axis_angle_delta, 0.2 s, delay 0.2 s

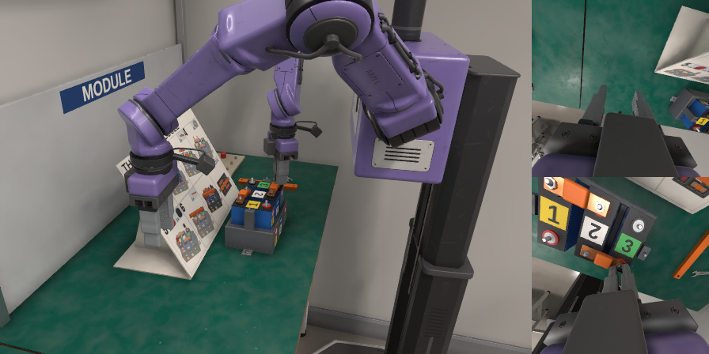R 297 -73 935, 1 0 -100, 49 -87 0, 9. L 466 337 1013, 0 0 -100, -3 -100 0, 46. Base. Camera 195 943 1435, 12 -89 -44, -99 -15 3

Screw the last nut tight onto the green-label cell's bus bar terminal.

right position: 0.6 -0.4 0.0; rotation: -0.01 0.00 1.00 43.1; gripper: 1.3
left position: 0.0 0.0 0.0
base: 0.0 0.0 0.0
